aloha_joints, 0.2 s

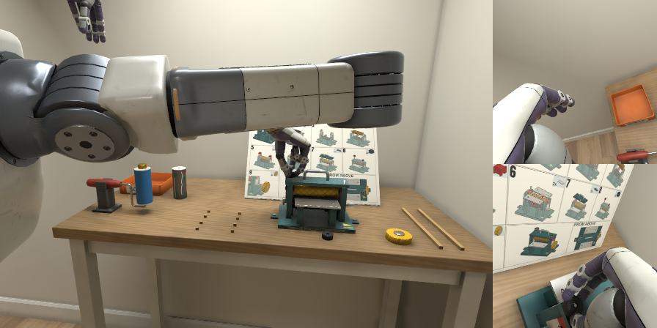R joints 40 95 -42 110 56 -84 89, 437 -586 127, 1 -1 -100, 36 -93 1, 10, tips 1 33 122, 24 53 124, 2 62 125, -9 41 57, -21 40 52. L joints 125 -3 -70 65 -101 107 -115, 514 -96 475, 0 0 -100, -100 0 0, 96, tips 15 12 123, 21 -106 124, 4 -106 125, -13 -107 122, -28 -104 102. Torso joints 613. Base. Camera -299 -344 335, 96 -16 -24, -16 -99 1
[2.176, -0.051, -1.225, 1.127, -1.764, 1.866, -2.000, 1.00, 0.015, 0.012, 0.123, 0.021, -0.106, 0.124, 0.004, -0.106, 0.125, -0.013, -0.107, 0.122, -0.028, -0.104, 0.102, 0.694, 1.667, -0.729, 1.922, 0.972, -1.466, 1.546, 0.11, 0.001, 0.033, 0.122, 0.024, 0.053, 0.124, 0.002, 0.062, 0.125, -0.009, 0.041, 0.057, -0.021, 0.040, 0.052, 0.613, 0.000, 0.000, 0.000]

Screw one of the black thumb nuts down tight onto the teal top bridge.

[2.176, -0.054, -1.225, 1.124, -1.764, 1.866, -2.000, 1.00, 0.015, 0.012, 0.123, 0.021, -0.106, 0.124, 0.004, -0.106, 0.125, -0.013, -0.107, 0.122, -0.028, -0.104, 0.102, 0.694, 1.671, -0.730, 1.913, 0.982, -1.475, 1.541, 0.00, 0.027, 0.068, 0.105, 0.021, 0.043, 0.119, 0.005, 0.042, 0.115, -0.010, 0.042, 0.056, -0.021, 0.041, 0.051, 0.614, 0.000, 0.000, 0.000]
